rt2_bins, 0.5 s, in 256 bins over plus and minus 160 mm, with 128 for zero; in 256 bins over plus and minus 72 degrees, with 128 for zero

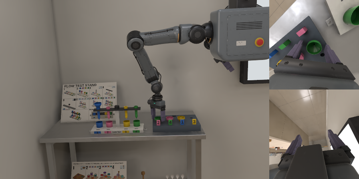R 214 -22 367, -11 -57 -81, 98 -18 0, 94. L 182 459 66, 0 0 -100, 77 64 0, 74. Camera -1440 618 606, 98 -1 -20, -2 -100 -5

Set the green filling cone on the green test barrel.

0 128 128 128 128 128 128 0 128 128 127 128 128 128 143
